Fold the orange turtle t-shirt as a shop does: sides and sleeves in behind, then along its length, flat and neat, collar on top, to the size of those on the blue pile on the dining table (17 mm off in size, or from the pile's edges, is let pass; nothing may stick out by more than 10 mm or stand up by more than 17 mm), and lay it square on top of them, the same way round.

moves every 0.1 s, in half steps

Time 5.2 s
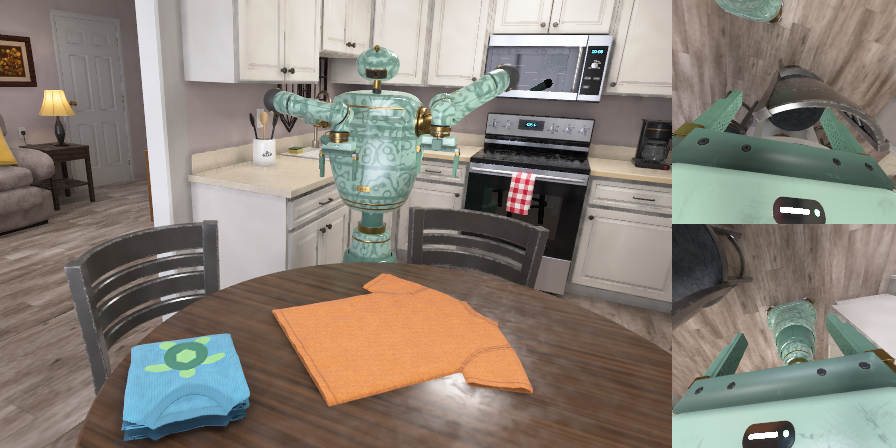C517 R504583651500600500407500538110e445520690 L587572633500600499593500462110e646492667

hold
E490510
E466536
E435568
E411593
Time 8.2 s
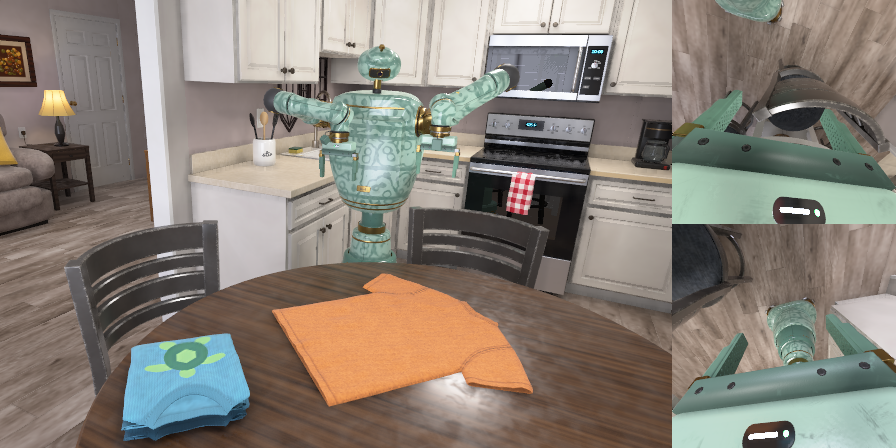C517 R504583651500600500407500538110e445520690 L587572633500600499593500462110e646492667

B503499500
R500500500 L500500500 B505499500
B507498500
B510498500
B512497500
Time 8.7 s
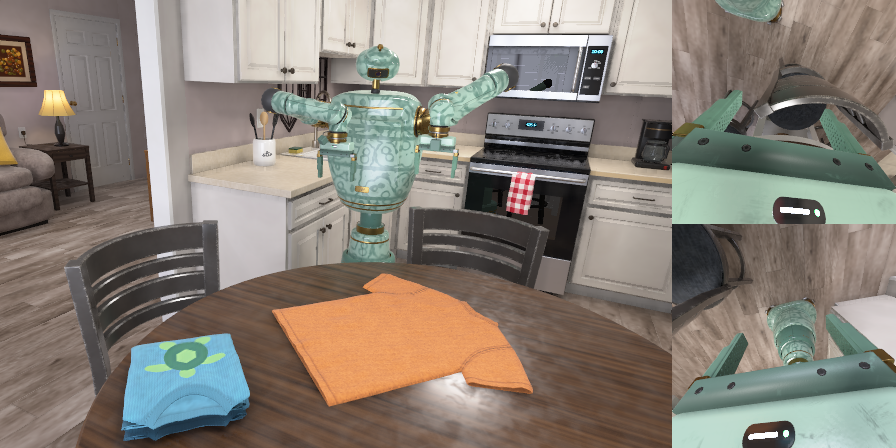C517 R502583648500600500407500538110e443520688 L585572630500600499593500462110e644492665

B514497500
B515496500
B517496500
B519495500
B521495500
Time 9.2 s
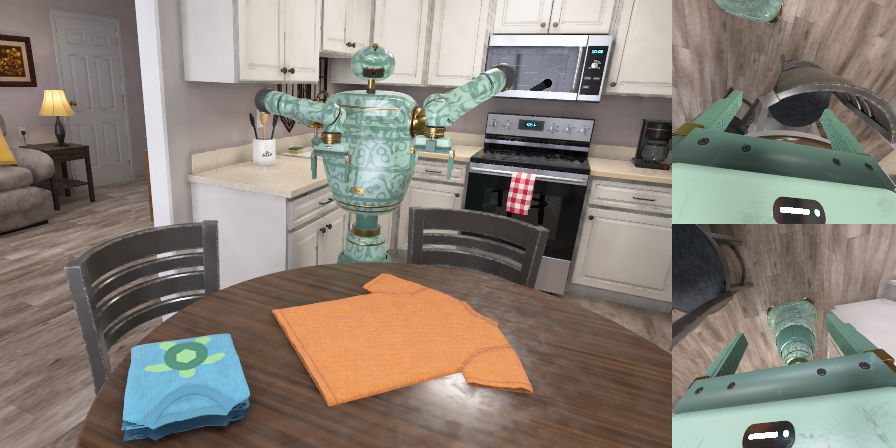C517 R496583640500600500407500538110e438520681 L580572623500600499593500462110e639492658

B522495500
B524495500
B525494501
B527493501
B528493500
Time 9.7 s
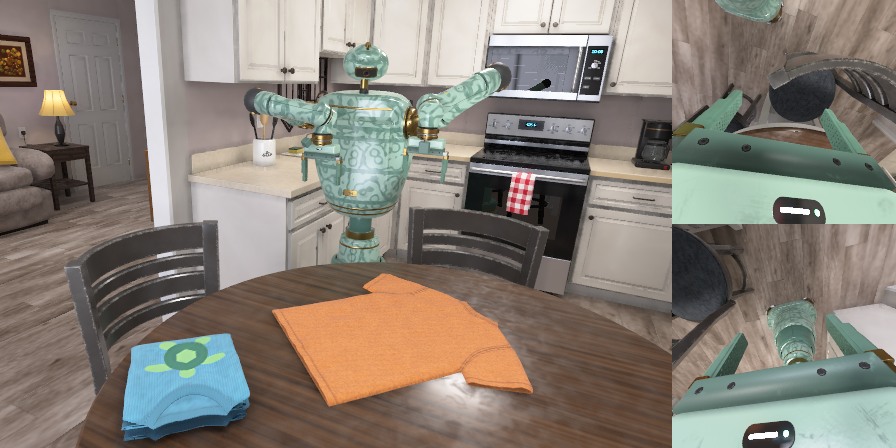C517 R489583629500600500407500538110e431520670 L572572612500600499593500462110e631492647

B528493500
B529493500
B530493500
B531493500
B531493500
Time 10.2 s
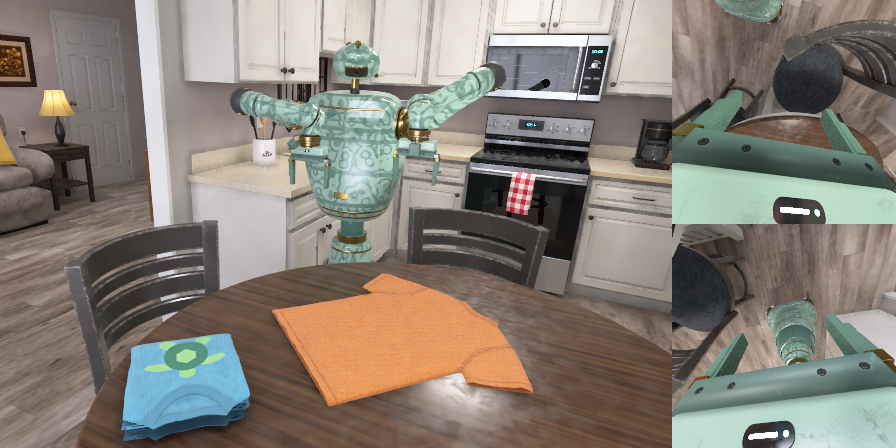C517 R479583616500600500407500538110e421520657 L563572598500600499593500462110e622492634

B532493500
B531493500
B531492500
L500498502 B531492500
B531493501
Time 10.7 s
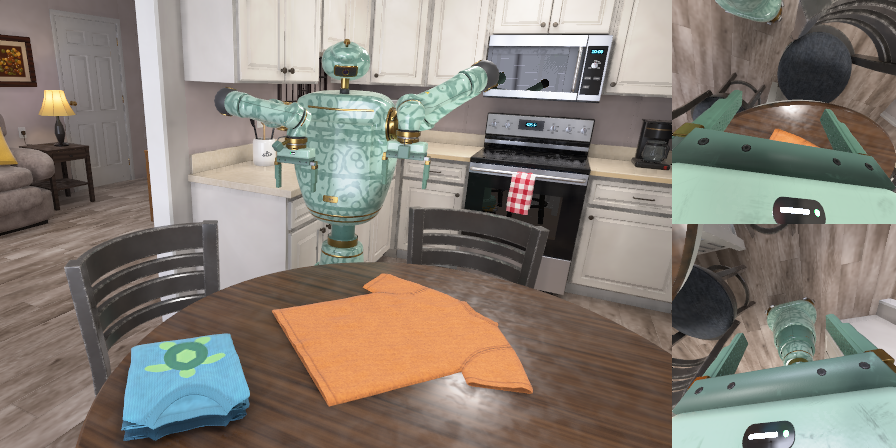C517 R470583602500600500407500538110e412520644 L553572585500600499593500462110e612492621

B530493501
B529493500
B529493500
B528493500
B527494500
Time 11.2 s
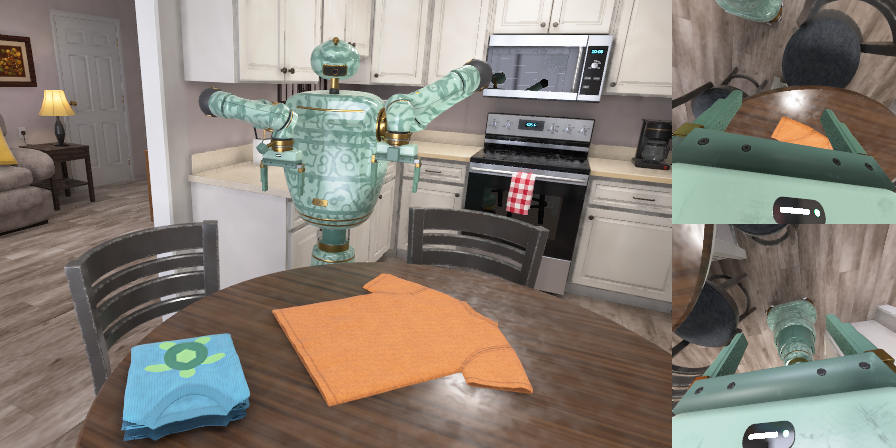C517 R461583590500600500407500537110e403520631 L544572572500600499593500463110e604492608

B525494500
B524494500
B523494500
B521495500
B519496500
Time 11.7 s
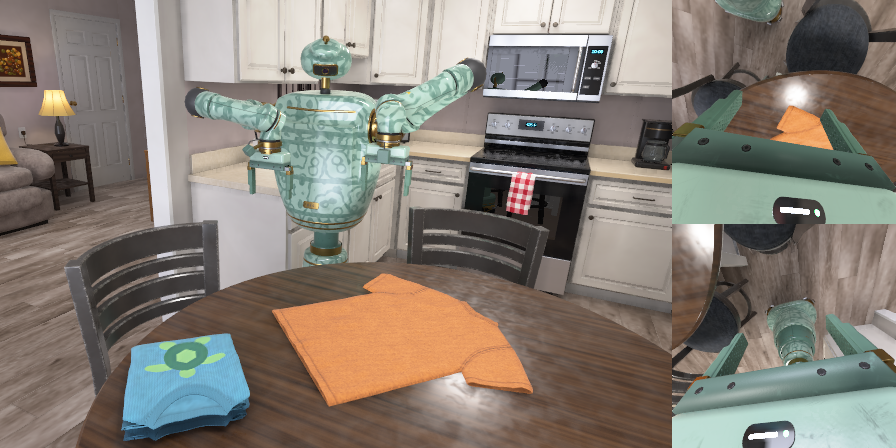C517 R453583579500600500407500537110e395520620 L537572562500600499593500463110e596492598

B517496500
B515496500
B514497500
B512497500
B510498500
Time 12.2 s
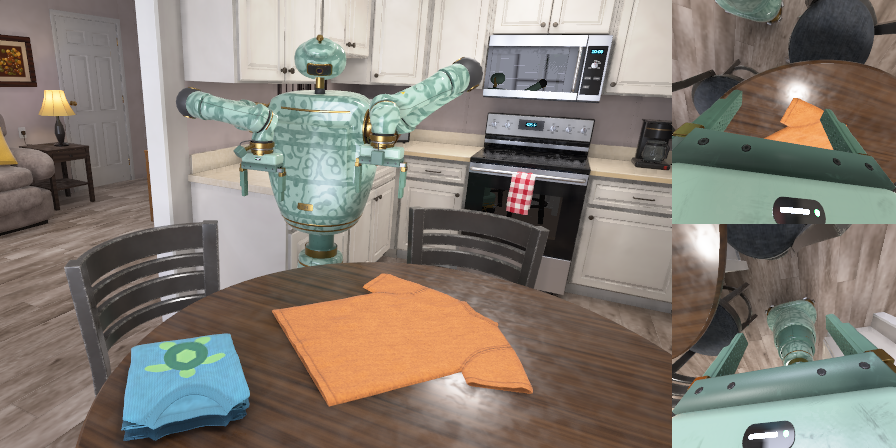C517 R449583573500600500407500537110e391520614 L532572556500600499593500463110e592492591

B507498501
B505499500
B503499500
R500498502
hold
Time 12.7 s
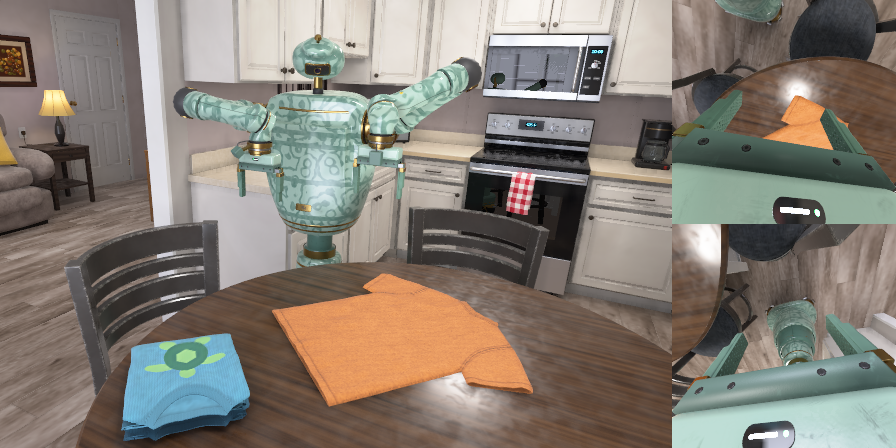C517 R448583572500600500407500537110e389520611 L531572554500600499593500463110e590492589

hold
B500500501
B502498508
B506496519
B510494531
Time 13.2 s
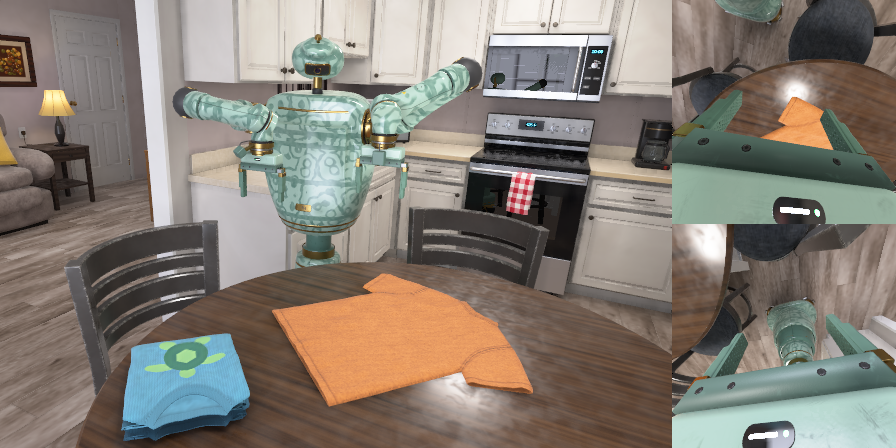C517 R450583570500600500406500534110e389520608 L534572555500600499594500466110e591492591

B513492542
B515490553
B518489562
B521488569
B523487575
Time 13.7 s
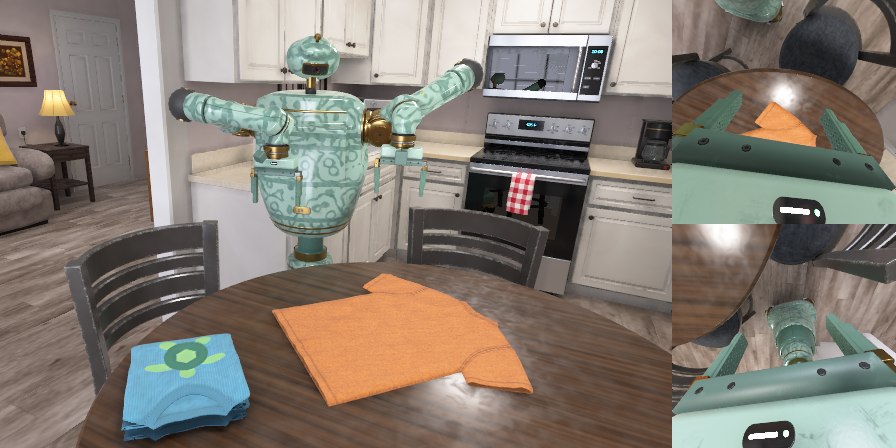C517 R463583556500600500401500513110e395520584 L548572560500600499599500487110e596492606

B524486579
B525485581
B525485581
B524486579
B523487576
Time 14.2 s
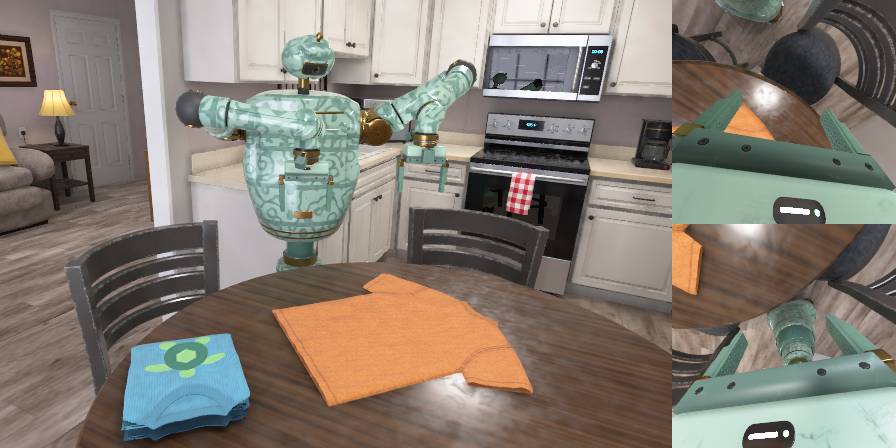C517 R485583543500600500401500484110e412520550 L565572571500600499599500516110e598492629

B521487571
B519488564
B516490555
B514492545
B510494534
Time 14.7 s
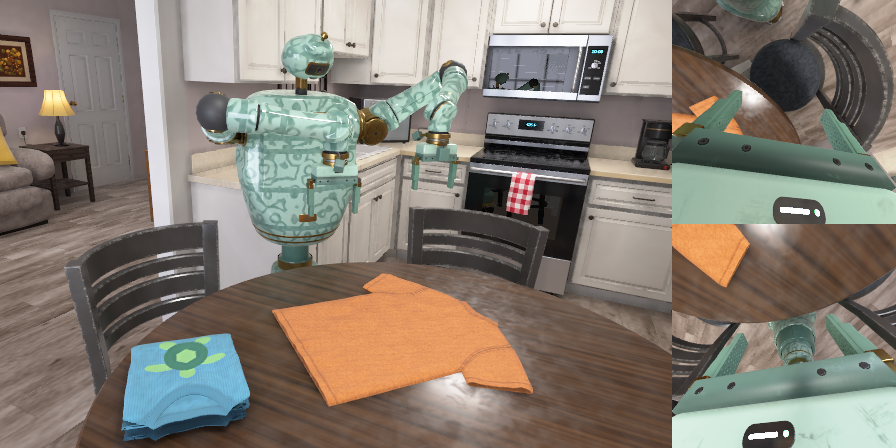C517 R502583538500600500407500465110e431520529 L575572582500600499593500535110e595492647

B506496521
B503498510
hold
hold
hold
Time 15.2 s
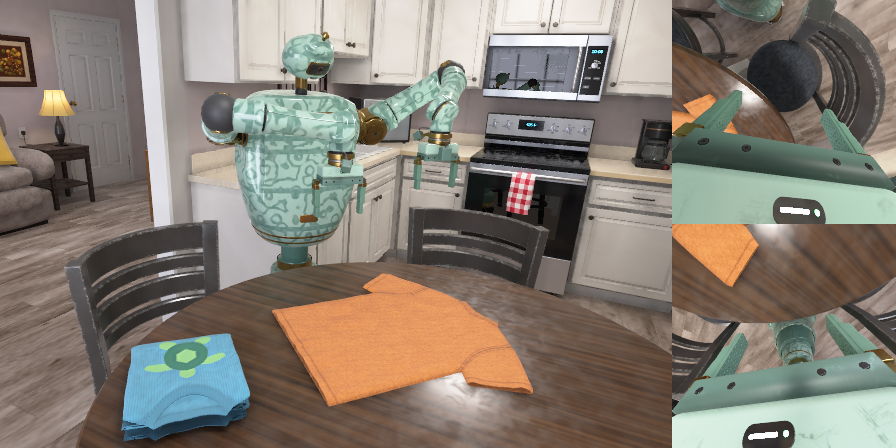C517 R505583538500600500408500462110e435520525 L576572584500600499592500538110e594492649

hold
hold
E493502
E471509
E443518
E422525
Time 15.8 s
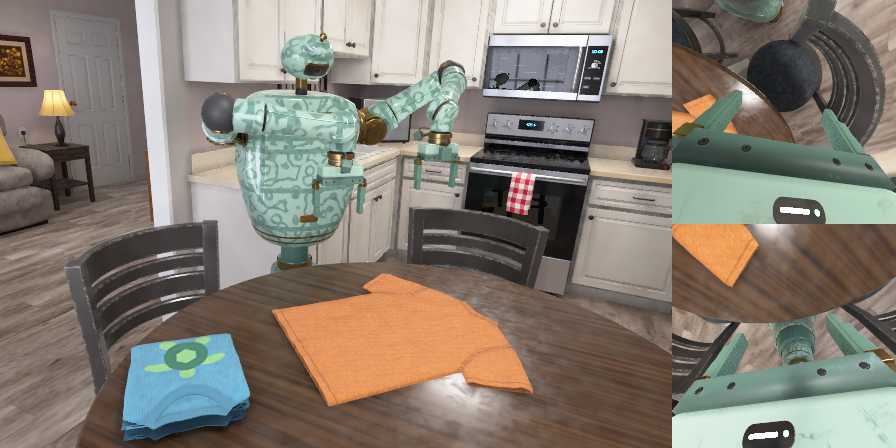C517 R505583538500600500407500462110e435520525 L576572584500600499592500538110e594492649

E420525
E441518
hold
hold
hold
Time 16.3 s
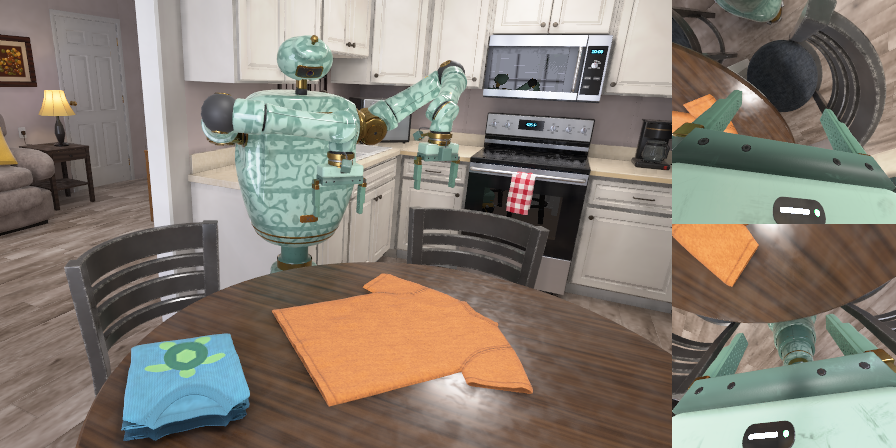C517 R505583538500600500407500462110e435520525 L576572584500600499592500538110e594492649

hold
hold
hold
R495498491500508500497
R489498480500514500493
R485500472500520500500
